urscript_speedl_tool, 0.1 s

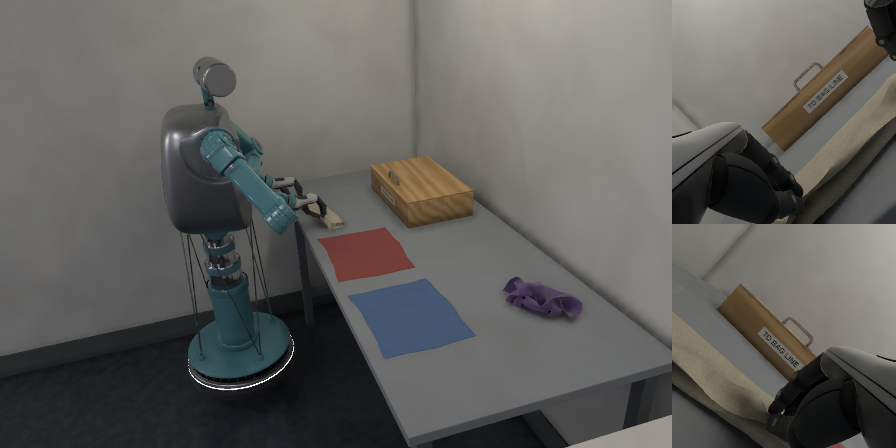R -140 922 1947, 44 88 18, 82 -47 33, 0, tips 16 44 122, 21 56 124, 5 52 124. L -233 922 2137, 48 86 14, -83 50 -24, 0, tips 15 -39 125, 21 -50 126, 4 -46 125. Base. Camera 963, -4 44 90, 100 8 0

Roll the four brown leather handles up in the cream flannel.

speedl(in_tool([0.000, 0.000, 0.000, 0.00, 0.00, 0.00]), a=5) # right
rq_move(255) # right
set_thumb([0.000, 0.000, 0.000]) # right
set_index([0.000, 0.000, 0.000]) # right
set_middle([0.000, 0.000, 0.000]) # right
speedl(in_tool([0.000, 0.000, 0.000, 0.00, 0.00, 0.00]), a=5) # left
rq_move(255) # left
set_thumb([0.000, 0.000, 0.000]) # left
set_index([0.000, 0.000, 0.000]) # left
set_middle([0.000, 0.000, 0.000]) # left
set_base([0.009, 0.001, 0.00])
